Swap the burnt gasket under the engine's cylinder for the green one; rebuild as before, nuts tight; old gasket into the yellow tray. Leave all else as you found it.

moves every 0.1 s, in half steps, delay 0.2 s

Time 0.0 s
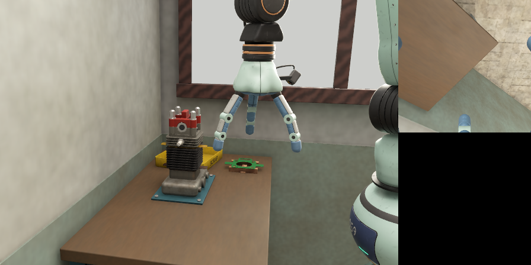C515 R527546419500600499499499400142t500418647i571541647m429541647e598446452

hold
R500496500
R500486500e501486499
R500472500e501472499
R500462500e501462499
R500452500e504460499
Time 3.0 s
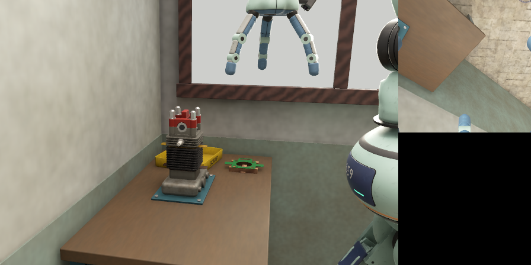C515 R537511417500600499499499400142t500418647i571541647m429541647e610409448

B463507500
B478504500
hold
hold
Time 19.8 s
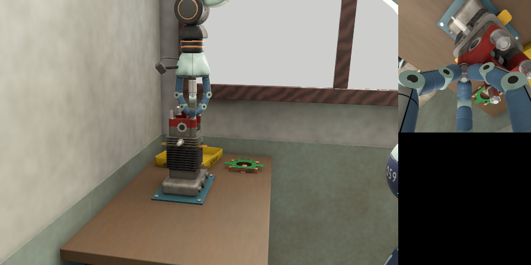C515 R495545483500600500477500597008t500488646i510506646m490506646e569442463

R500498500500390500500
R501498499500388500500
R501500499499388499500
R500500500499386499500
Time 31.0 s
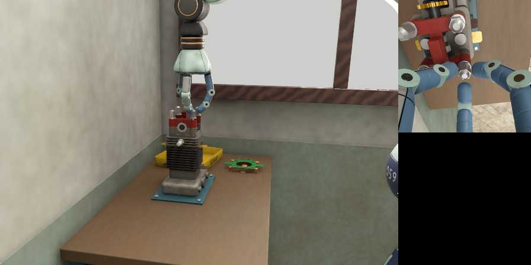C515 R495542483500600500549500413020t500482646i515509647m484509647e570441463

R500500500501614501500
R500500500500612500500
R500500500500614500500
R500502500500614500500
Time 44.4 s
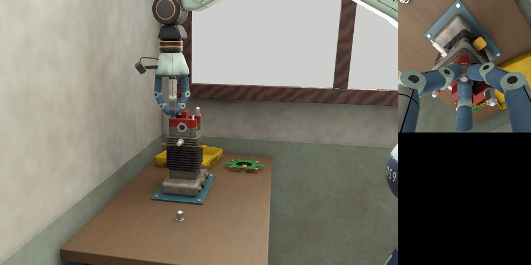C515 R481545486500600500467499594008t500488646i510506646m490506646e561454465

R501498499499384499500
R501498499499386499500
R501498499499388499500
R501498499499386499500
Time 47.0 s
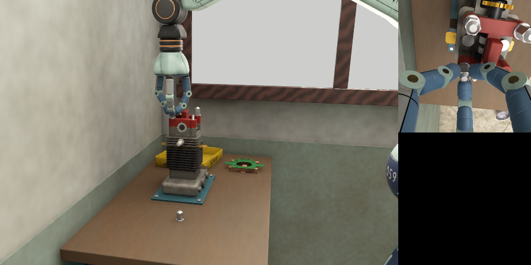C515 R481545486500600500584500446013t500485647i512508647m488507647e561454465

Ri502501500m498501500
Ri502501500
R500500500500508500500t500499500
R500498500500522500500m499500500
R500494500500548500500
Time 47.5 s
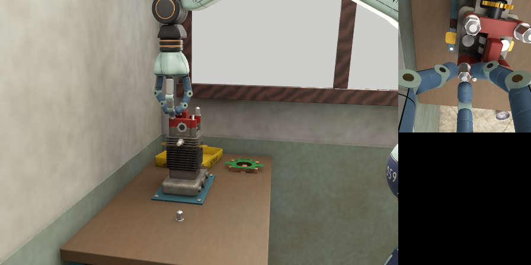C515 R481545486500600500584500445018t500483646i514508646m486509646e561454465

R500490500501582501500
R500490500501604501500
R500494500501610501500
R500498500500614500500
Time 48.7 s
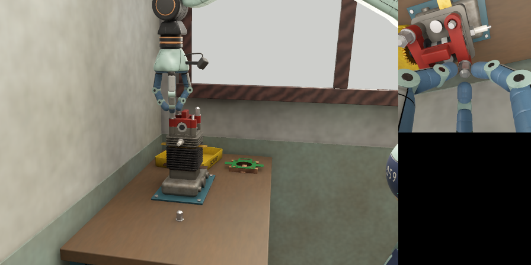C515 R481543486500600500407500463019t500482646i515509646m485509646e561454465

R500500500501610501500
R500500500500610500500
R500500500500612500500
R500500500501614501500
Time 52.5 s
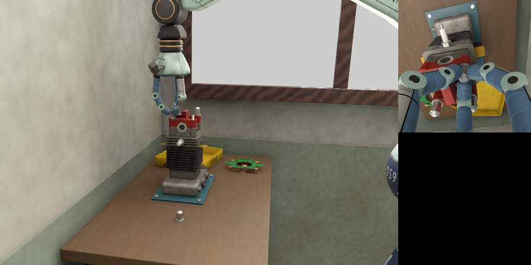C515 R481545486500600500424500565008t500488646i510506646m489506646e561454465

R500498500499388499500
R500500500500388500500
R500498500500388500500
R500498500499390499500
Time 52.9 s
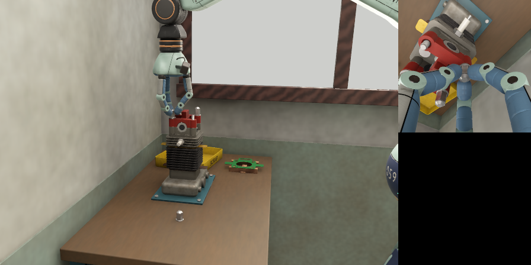C515 R481545486500600500401500485008t500488646i510506646m489506646e561454465

R500500500499386499500
R500498500499388499500
R500498500500388500500
R500500500500388500500
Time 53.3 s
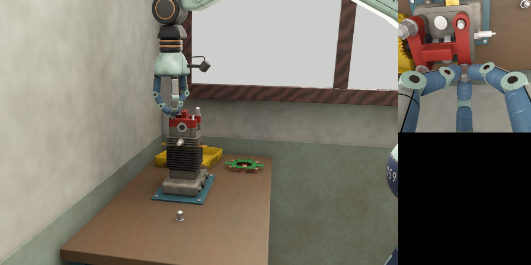C515 R481545486500600500446500416008t500488646i510506646m489506646e561454465

R501498499499388499500
R500498500499390499500
R500500500497390500500
R501498499499388501500
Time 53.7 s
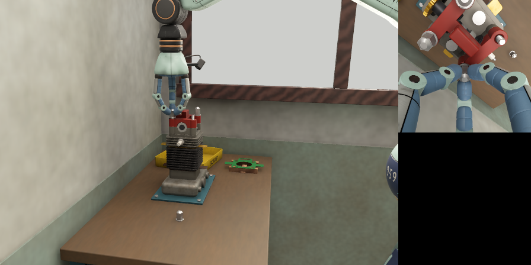C515 R481545486500600500528500404008t500488646i510506646m489506646e561454465

R500500500500412500500
R500500500500456500500
hold
hold
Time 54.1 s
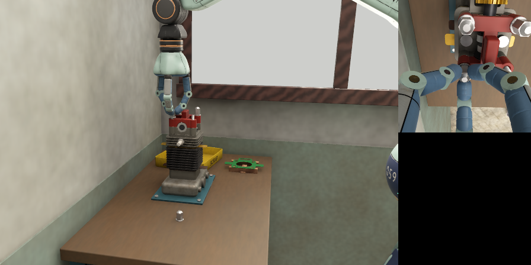C515 R481545486500600500583500445008t500488646i510506646m489506646e561454465

Rt500509495i489492493m511494494
Rt500503499i496497498m504498498
Rt500499500i501501500m499501500
Rt500497500i503502500m497502500
Rt500496500i503502500m497502500
hold
Rt500498500i502501500
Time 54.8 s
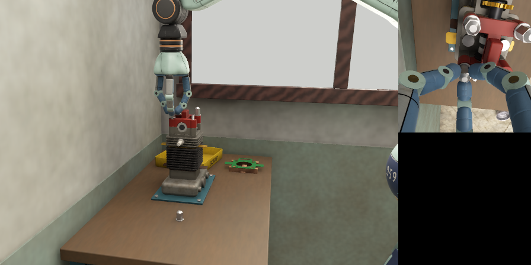C515 R481545486500600500584500446013t500485647i512508647m487507646e561454465

Ri502501500
R500500500500502500500i503501500
R500496500500514500500
R500494500500532500500i503502501
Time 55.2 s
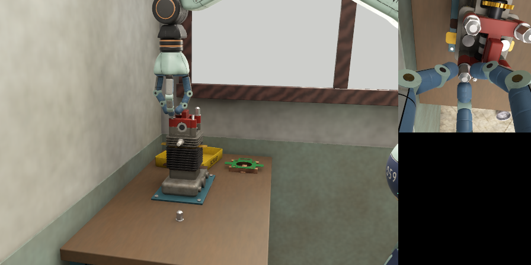C515 R481545486500600500584500445017t500483647i514508646m486508646e561454465

R500490500500566500500i501502501
R500488500501596499500i500501500
R500492500503608500500i499500500
R500498500501610501500t500499500
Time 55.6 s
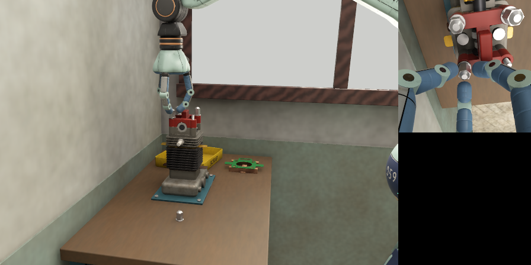C515 R481543486500600500549500413019t500483647i516510647m486508646e561454465

R500500500501610501500m499501500
R500500500500614500500
R500500500500612500500
R500500500500612500500
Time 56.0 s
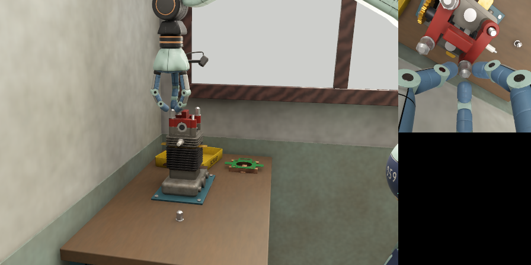C515 R481542486500600500467500406020t500482647i515509647m485509646e561453465

R500500500501612501500
R500500500501612501500
R500500500500612500500
R500500500500612500500
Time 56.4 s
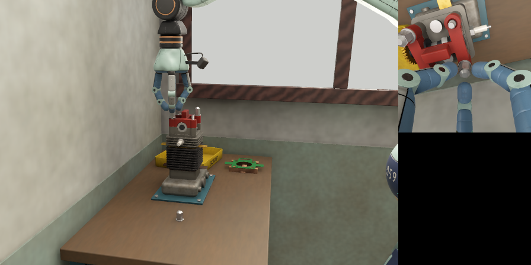C515 R481542486500600500408500462020t500482647i515509647m485509646e562453465

R500500500500612500500
R500500500501614501500
R500500500503614500500
R500500500500612500500
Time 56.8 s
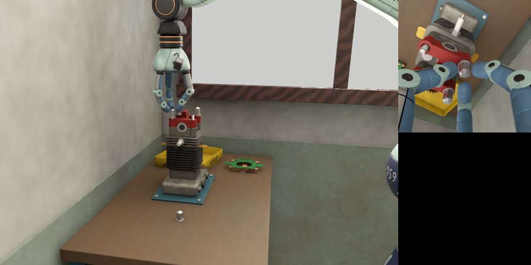C515 R481543486500600500410500544020t500482647i515509647m485509646e561453465

R500500500500612500500
R500500500501612501500
R500500500501612501500
R500500500501612501500
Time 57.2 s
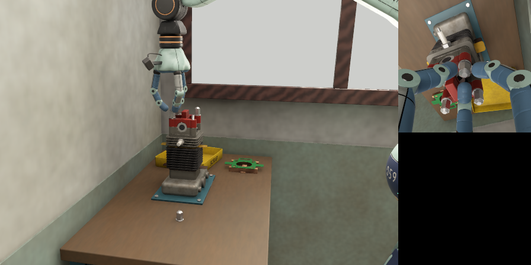C515 R481543486500600500475500597020t500482647i515509647m485509646e561453465

R500504500500614500500
R500506500500614500500
R500510500503610500500
R500512500503604500500
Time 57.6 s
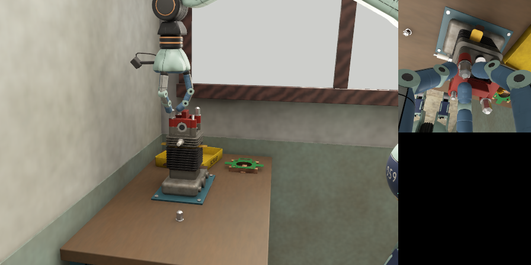C515 R481543486500600500556500583020t500482647i515509647m485509646e561454465

R500508500500564500500
R500502500500524500500
hold
hold
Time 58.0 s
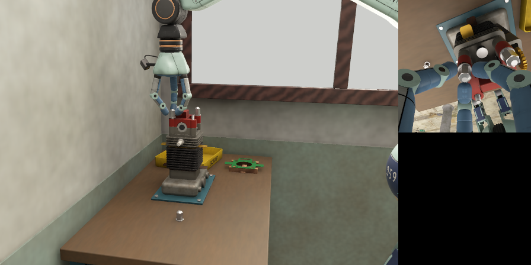C515 R481545486500600500589500545020t500482647i515509647m485509646e561454465

Rt500505500i496497500m503498500
hold
Rt500505500i496497500m503498500
Rt500505500i495497500m504498500
Rt500500499i499500500
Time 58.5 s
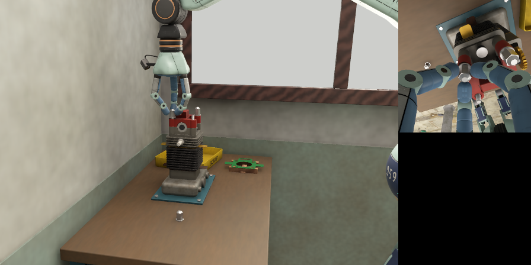C515 R481545486500600500589500546013t500486647i512507647m487508646e561454465

Rt500500499m504498500
Rt500506497i493496496m505497497
Rt500511496i487492493m510494494
R500500500500498500500i487492492m510494493
R500500500500486500500
R500500500500468500500i488492493
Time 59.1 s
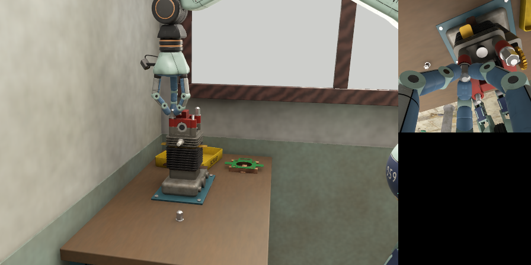C515 R481545486500600500589500546009t500488647i511506647m489506646e561454465

R500500500500434500500t500509495
R501500499499404499500
R501500499499392499500t500510495i488492493m511494494
R500500500497390500500t500511494i486491491m512493492
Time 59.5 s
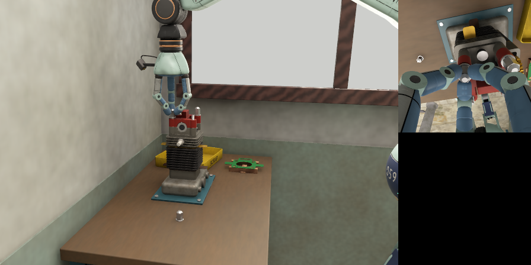C515 R481545486500600500566500575009t500488646i510507647m489506646e561454465

R500500500497390500500t500512494i484490490m514492492
R500500500499388499500t500513494i484489490m515491491
R500498500500386500500
R500500500500388500500
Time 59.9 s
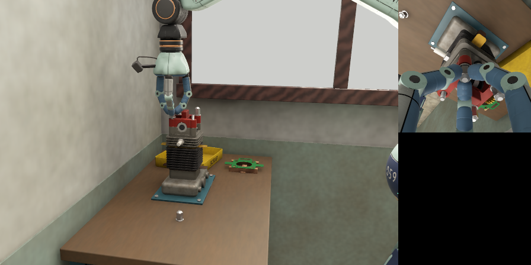C515 R481545486500600500488500599008t500488646i510507647m489506646e561454465

R500500500499388499500
R500500500499388499500
R500500500499388499500
R500500500499386499500
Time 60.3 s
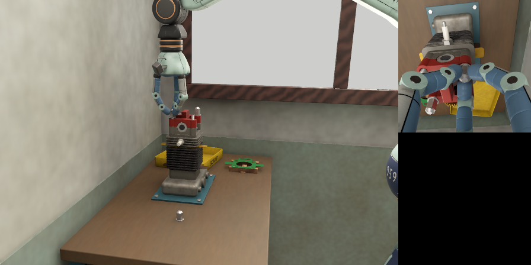C515 R481545486500600500418500557008t500489647i510506647m489506646e561454465

R500500500499388499500
R500500500500390500500
R500500500500390500500
R500500500499388499500
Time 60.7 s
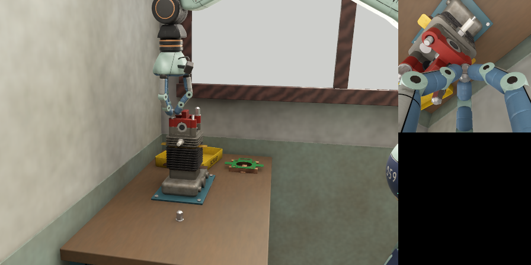C515 R481545486500600500403500474008t500488647i510506647m489506646e561454465

R500500500499388499500
R500500500499390499500
R500500500499388499500
R500500500497386500500
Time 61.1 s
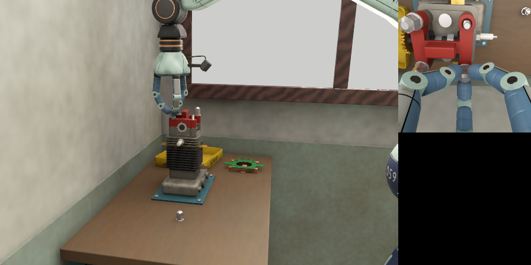C515 R481545486500600500455500411008t500488647i510506647m489506646e561454465

R500500500499386501500
R501500499500388500500
R501500499500390500500
R500500500499396499500
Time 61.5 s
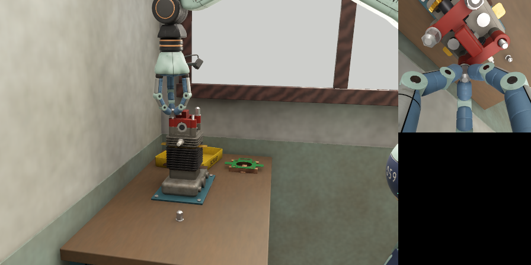C515 R481545486500600500538500408008t500488647i510506647m489506646e561454465

R500500500499436499500
R500500500500476500500t500513493i485489490m516493491
Rt500511494i487490492m513494493
Rt500509495i490491493m511495494
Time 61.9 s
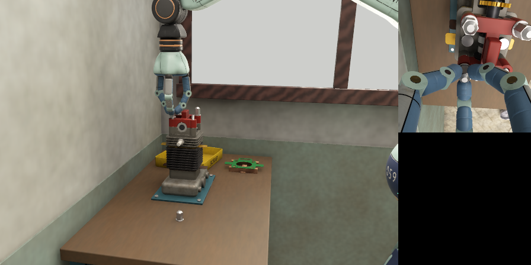C515 R481545486500600500584500445008t500488647i510506647m489506646e561454465

Rt500507497i492493496m508496496
Rt500503499i497498499m503499499
Rt500499500i500501500m499500500
Rt500497500i502502500m497501500
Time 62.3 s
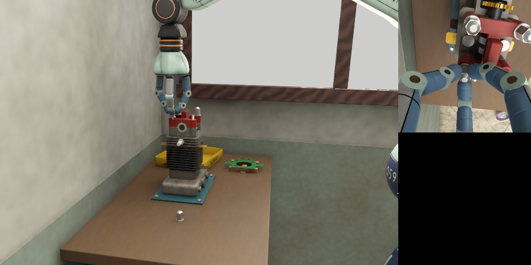C515 R481544486500600500584500446010t500487647i511506647m489506646e561454465

Rt500495499i504502499m496502499
hold
Rt500497500m498501500
Ri502501500
R500500500500502500500
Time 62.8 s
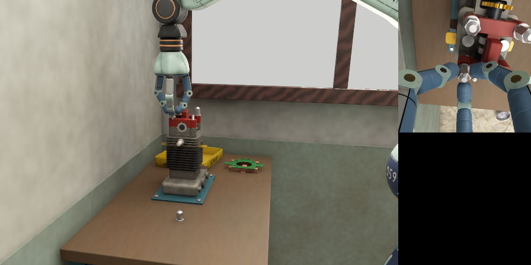C515 R481545486500600500584500446018t500483646i514508646m485508645e561454465

R500498500500514500500
R500494500500534500500
R500490500500566500500
R500488500501596501500
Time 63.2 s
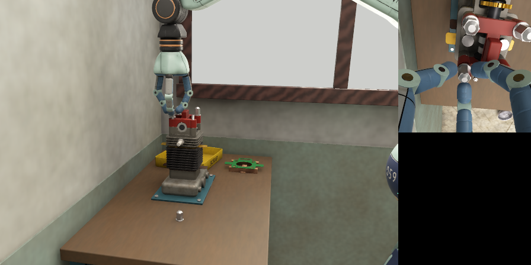C515 R481544486500600500579500439020t500482647i515508646m485508646e561454465

R500492500501610501500
R501496499500614500500m500501501
R500500500500614500500
R500500500500614500500
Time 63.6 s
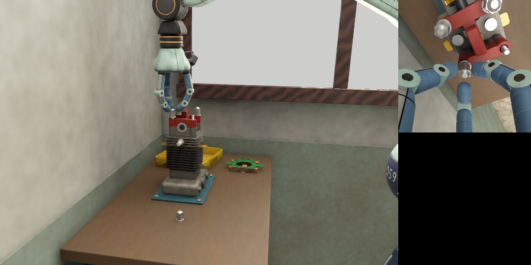C515 R481542486500600500519500402020t500482647i516509646m485508646e562453465

R500500500501614499500
R500500500503614500500
R500500500501612501500
R500500500501614501500
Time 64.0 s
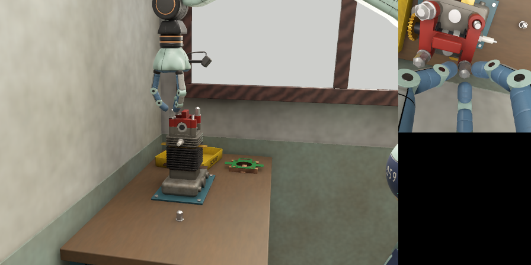C515 R481542486500600500438500421020t500482647i516509646m484509647e561453465

R500504500500614500500
R500508500500614500500
R500510500501612501500
R500512500501602501500
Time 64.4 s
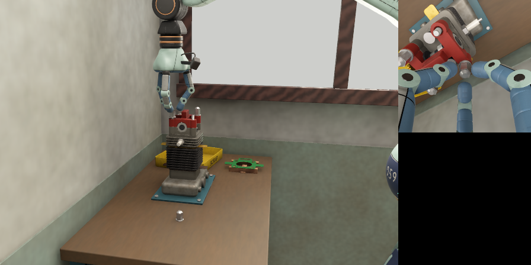C515 R481543486500600500400500497020t500482647i516509646m484509647e561454465

R500508500500564500500
R500504500500524500500
R500500500
hold
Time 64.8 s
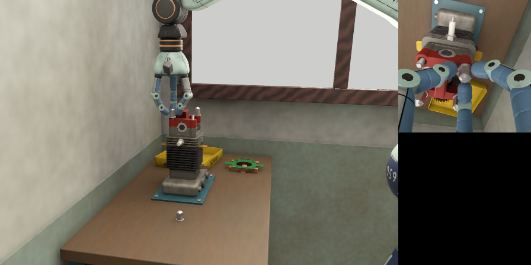C515 R481545486500600500416500554020t500482647i516509646m484509647e561454465

Rt500505500i496498500m505497500
hold
Rt500506500i496498500m505497500
Rt500506500i496498500m505497500
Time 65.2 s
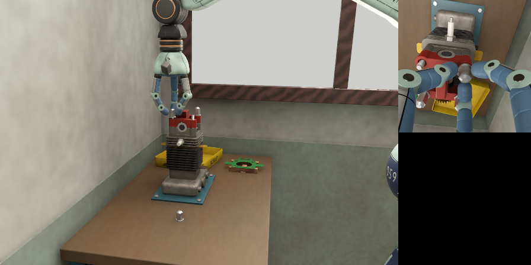C515 R481545486500600500416500555014t500485647i513508647m487508647e561454465

Rt500503500i498499500m501499499
Rt500505497i494496496m507495495
Rt500509494i488493492m514492491
Rt500513492i484490489m518489488
